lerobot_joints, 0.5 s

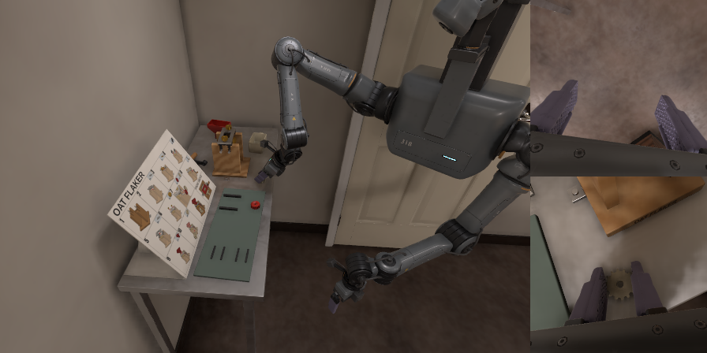R joints -43 128 5 131 -64 -32 44, 343 -514 871, 20 -57 -80, -94 -34 0, 31. L joints 14 -9 -24 76 -24 -90 122, 461 -9 655, 2 -4 -100, -95 30 -3, 94. Torso joints 353. Base. Camera 1025 130 1623, -58 -52 -63, -67 74 0
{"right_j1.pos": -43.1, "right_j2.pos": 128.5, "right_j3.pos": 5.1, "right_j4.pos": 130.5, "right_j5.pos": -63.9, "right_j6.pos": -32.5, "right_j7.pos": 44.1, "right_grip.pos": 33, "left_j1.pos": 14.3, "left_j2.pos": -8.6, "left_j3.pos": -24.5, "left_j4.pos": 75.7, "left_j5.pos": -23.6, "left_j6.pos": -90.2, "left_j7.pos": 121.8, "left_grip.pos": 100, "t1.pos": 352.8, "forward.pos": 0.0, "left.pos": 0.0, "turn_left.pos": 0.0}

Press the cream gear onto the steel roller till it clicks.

{"right_j1.pos": -36.1, "right_j2.pos": 126.7, "right_j3.pos": 1.8, "right_j4.pos": 132.5, "right_j5.pos": -66.0, "right_j6.pos": -29.9, "right_j7.pos": 43.9, "right_grip.pos": 19, "left_j1.pos": 14.3, "left_j2.pos": -8.6, "left_j3.pos": -24.5, "left_j4.pos": 75.7, "left_j5.pos": -23.6, "left_j6.pos": -90.2, "left_j7.pos": 121.9, "left_grip.pos": 100, "t1.pos": 352.9, "forward.pos": 0.0, "left.pos": 0.0, "turn_left.pos": 0.0}
